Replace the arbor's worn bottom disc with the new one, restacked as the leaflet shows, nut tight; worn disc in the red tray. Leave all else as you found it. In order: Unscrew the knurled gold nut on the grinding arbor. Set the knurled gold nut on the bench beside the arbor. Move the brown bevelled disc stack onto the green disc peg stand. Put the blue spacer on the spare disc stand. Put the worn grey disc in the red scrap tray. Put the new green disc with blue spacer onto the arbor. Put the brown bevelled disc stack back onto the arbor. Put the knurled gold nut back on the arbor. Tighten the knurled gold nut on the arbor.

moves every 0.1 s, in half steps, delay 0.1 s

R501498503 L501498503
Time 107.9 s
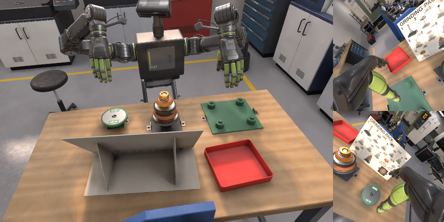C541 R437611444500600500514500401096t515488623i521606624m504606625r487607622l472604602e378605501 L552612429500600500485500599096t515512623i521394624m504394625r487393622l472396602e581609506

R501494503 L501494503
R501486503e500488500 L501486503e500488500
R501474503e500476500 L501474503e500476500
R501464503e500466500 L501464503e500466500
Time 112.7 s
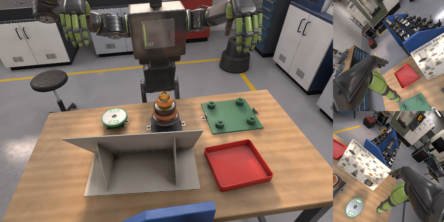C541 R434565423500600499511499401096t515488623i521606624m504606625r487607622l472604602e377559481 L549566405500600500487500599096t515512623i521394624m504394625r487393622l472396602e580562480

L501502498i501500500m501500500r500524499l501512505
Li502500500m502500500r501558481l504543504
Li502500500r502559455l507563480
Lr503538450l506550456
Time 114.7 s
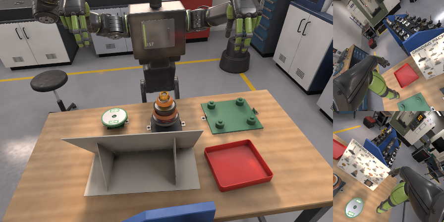C541 R433565422500600500511500401096t515488623i523606624m506606625r490540567l479539560e377559481 L549567407497600499486500599083t515503624i524407625m506403625r490460566l478461560e582564481

L534524584497496520500t500494500i500505500m500506500
L538534592497496522500t500494500i500504500m500505500
L536542593496496524500m500501500e581552579
L533552588498496525500t500486500i499506500m500506500r500500498l501500499
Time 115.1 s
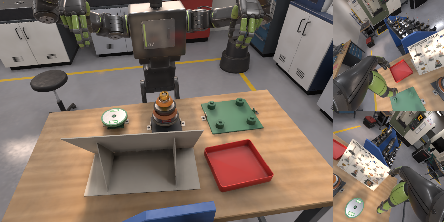C541 R434565422500600500511500401096t515488623i523606624m506606625r490540566l479539560e377559481 L556574425483598496484501599066t515494624i524414625m506412625r490460566l478461560e599573492

L531562581498496523500t500498500i500501500m500501500r500500499l501500500
L526572571498498518500t500502500i500499500m500502500r500500501
L522578565500498513500r500500501
L518584557500498511500t500503500
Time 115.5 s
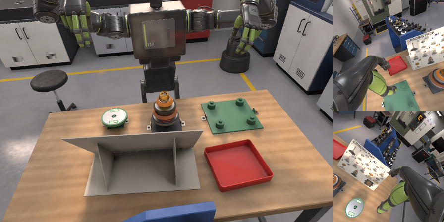C541 R434565422500600500511500401096t515488623i523606624m506606625r490540566l479539560e377559481 L562588441469595493481501598060t515490625i524416625m506414625r490460566l479461559e613585512

L515588548500498511500
L515594541499498510500
L513596536499498510500
L512596534499498508500
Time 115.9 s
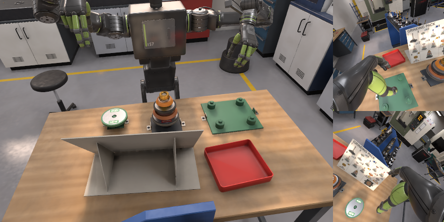C541 R434565422500600500511500401096t515488623i523606624m506606625r490540566l479539560e377559481 L565608450462592492479500598062t515492625i524415625m506415625r490460566l479461560e619593534

L512596534499500508500
L510592533499500508500
L508586530497498508500
L506570525497498508500
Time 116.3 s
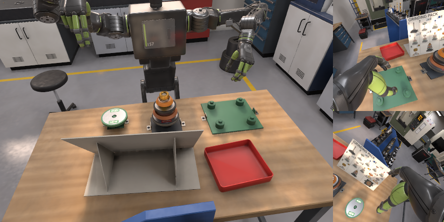C541 R434565422500600500511500401096t515488623i523606624m506606625r490540566l479539560e377559481 L568629457456590491478499598062t515492625i524415625m506415625r490460566l479461560e618593552

L504552518e496500524
L503540510
L501528503
L499514502
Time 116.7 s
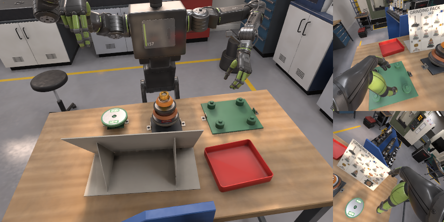C541 R434565422500600500511500401096t515488623i523606624m506606625r490540566l479539560e377559481 L569640460454588490478500597062t515492625i524415625m506415625r490460566l479461560e617592558

hold
hold
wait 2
L497496503
hold
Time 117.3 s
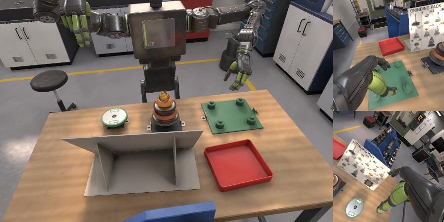C541 R434565422500600500511500401096t515488623i523606624m506606625r490540566l479539560e377559481 L569641460454588490478499597062t515492625i524415625m506415625r490460566l479461560e617592558

hold
L499496502
R499498502
R504500501501500496500
R510504501501502492500
R519506500502502488500
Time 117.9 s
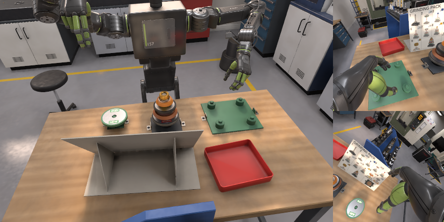C541 R435565422502600500511500401096t515488623i523606624m506606625r490540566l479539560e377559481 L569641460454588490478500597062t515492625i524415625m506415625r490460566l479461560e617592558

R525508500503504484500
R532510500505504480500
R540512501507504475500
R546514501510506470500
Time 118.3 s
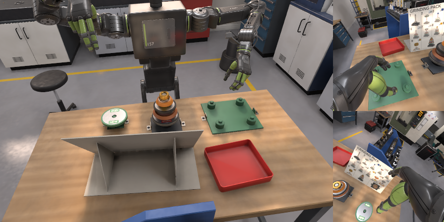C541 R442568422514599503509501400096t515488623i523606624m506606625r490540566l479539560e377560479 L569641460454588490478500597062t515492625i524415625m506415625r490460566l479461560e617592558

R552516501514510467500e503508492
R558514503515510463500e503508492
R563514507519512458500e501514490
R566512510525514454500e503518486
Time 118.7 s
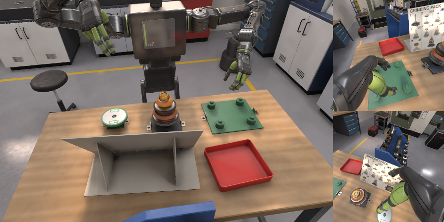C541 R455571422540591511504510401096t515488623i523606624m506606625r490540566l479539560e378562477 L569641460454588490478499597062t515492625i524415625m506415625r490460566l479461560e617592558

R570510512530516451500e503520484
R571508514535518449500e503522484
R569504515542520445500e503524484
R569498515549522443500e503526484
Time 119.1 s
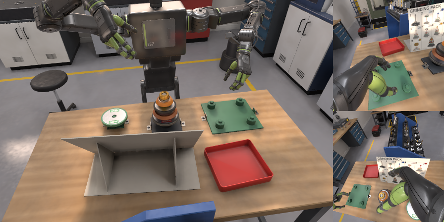C541 R472572424572566523499533406096t515488623i523606624m506606625r490540566l479539560e379566474 L569641460454588490478499597062t515492625i524415625m506415625r490460566l479461560e617592558

R565494514556524443500e503526484
R561492513562524443500
R556488509569524441500
R549486506577526442500
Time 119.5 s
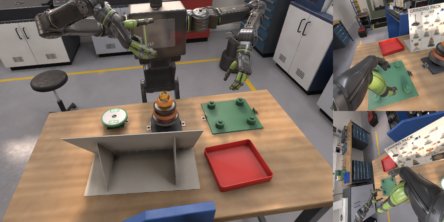C541 R487570427595519526506569428096t515488623i523606624m506606625r490540566l479539560e379572470 L569641460454588490478500597062t515492625i524415625m506415625r490460566l479461560e617592558

R542486500585526443500
R537486496592524443500
R531488490599522446500
R526490486606520446500
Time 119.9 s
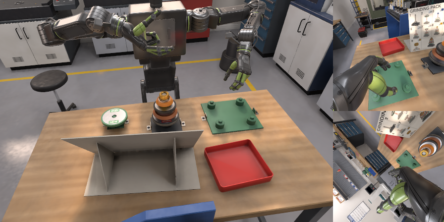C541 R497565425594466502533592480096t515488623i523606624m506606625r490540566l479539560e380579467 L569641460454588490478500597062t515492625i524415625m506415625r490460566l479461560e617592558

R526494481609518447500
R525500477613516448500
R526508475620512448500
R526514475624510448500
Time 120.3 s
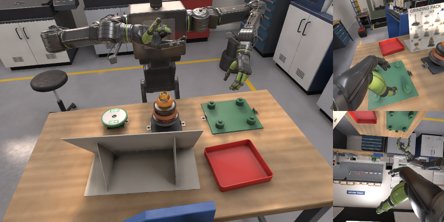C541 R502564418574451453567561542096t515488623i523606624m506606625r490540566l479539560e383585464 L569641460454588490478500597062t515492625i524415625m506415625r490460566l479461560e617592558

R530522474626508448500
R534530476628508449500
R536538476627510451500e538520475
R536544481626514453500e542508476
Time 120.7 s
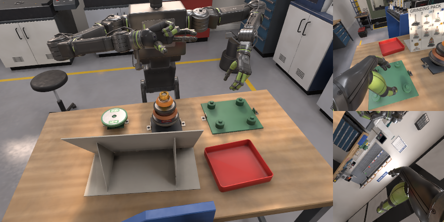C541 R509571411557491418579479557096t515488623i523606624m506606625r490540566l479539560e390591458 L569641460454588490478500597062t515492625i524415625m506415625r490460566l479461560e617592558

R535550485626518455500e548502477
R531558490621524462500e548498478
R525560494610532468500e547490480
R515560499597536477500e546480484
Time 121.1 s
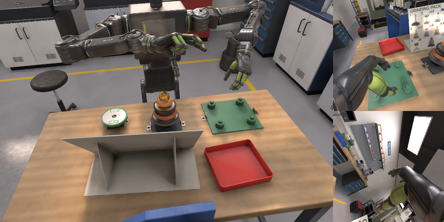C541 R517585408551549429567426497096t515488623i523606624m506606625r490540566l479539560e399591454 L569641460454588490478500597062t515492625i524415625m506415625r490460566l479461560e617592558

R503560503586540483500e540474488
R493556508575544490500e537468492
R485554514567546496500e534472493
R478548520559546501500e534470495
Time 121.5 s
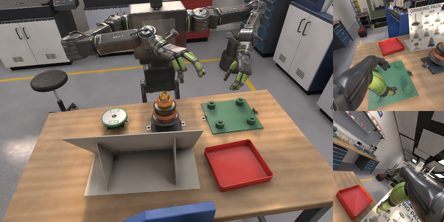C541 R517600409541580456547440435096t515488623i523606624m506606625r490540566l479539560e408587451 L569641460454588490478499597062t515492625i524415625m506415625r490460566l479461560e617592558

R472544524551546505500e533468497
R467540527544546507500e532468499
R464536530539544509500e530472500
R462528531534542512500e527474501
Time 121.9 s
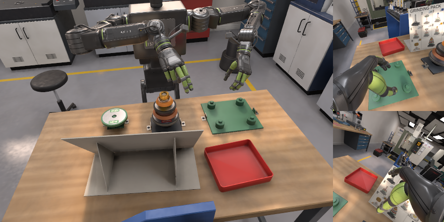C541 R511611415528593477520471406096t515488623i523606624m506606625r490540566l479539560e414581450 L569641460454588490478500597062t515492625i524415625m506415625r490460566l479461560e617592558

R462522531527538514500e527476501
R461518533523536514500e525476502
R464512532518532515500e525478502
R464508530516530514500e525482502
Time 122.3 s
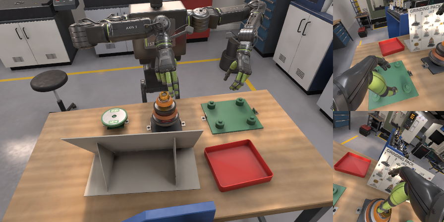C541 R503616422515598491494491401096t515488623i523606624m506606625r490540566l479539560e419575450 L569641460454588490478500597062t515492625i524415625m506415625r490460566l479461560e617592558

R469504527512526513500e520484503
R472502524511522512500e516484503
R476500519507518511500e512488502
R480498516506514508500
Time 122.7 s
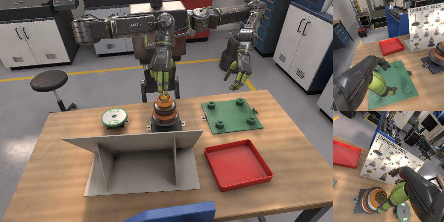C541 R496617428505600498475499403096t515488623i523606624m506606625r490540566l479539560e423572451 L569641460454588490478499597062t515492625i524415625m506415625r490460566l479461560e617592558

R485498514504510508500
R489498509502506505500
hold
hold
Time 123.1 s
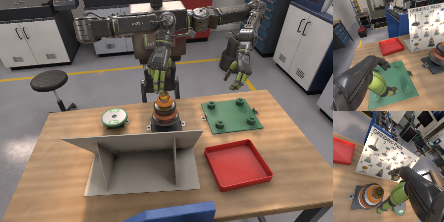C541 R493617430500600500469500405096t515488623i523606624m506606625r490540566l479539560e424571451 L569641460454588490478500597062t515492625i524415625m506415625r490460566l479461560e617592558

hold
hold
hold
R497496503
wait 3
R497508503500524500500t500511501i500485501m500488500e523476508
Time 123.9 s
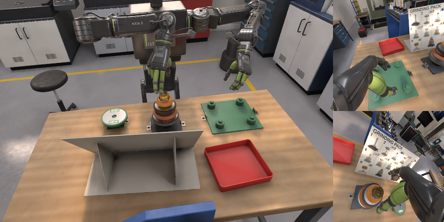C541 R493617430500600500469500405096t515488623i523606624m506606625r490540566l479539560e424571451 L569641460454588490478500597062t515492625i524415625m506415625r490460566l479461560e617592558

R496522505500552500500e547452516
R498526506500578500500t500514501i501487500m500488500e576438526
R499526504499598502500t500512500i501489500m500488500e593442532
R497526503499610502500t500512500i500489500m500488500e593472524
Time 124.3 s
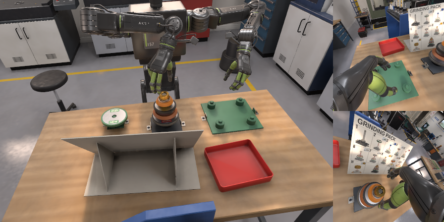C541 R493621431500600501439501421078t515499624i523590625m506594625r490540566l479539560e433562455 L569641460454588490478500597062t515492625i524415625m506415625r490460566l479461560e617592558

R497526503498608499500t500511500i500495500m500489500e569530496
R497522503500588500500t500504500i500497500m500495500e538566477
R493518502502568501500t500503500m500497500e526556481
R495514502500558500500t500508499i499494499m500496499r500500499l500500499e526522498
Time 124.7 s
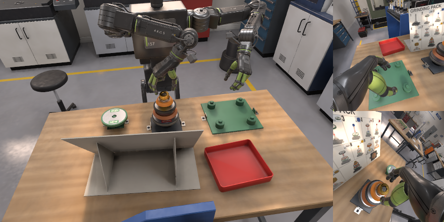C541 R493627431500600500401500484054t515512624i524582625m506581625r490540566l479539560e447565455 L569641460454588490478499597062t515492625i524415625m506415625r490460566l479461560e617592558

R497514508499556502500t499500500i500499500m500499500r499500500e541478521
R499518508499554502500t501512499i499494500m500493499r500500498l500500498e563444545
R499516504498550499500t500505500i500494500m500494500r500500501l501500500e567446551
R497508501499530497500t500501500i500499500m501500500r500500501e542474532
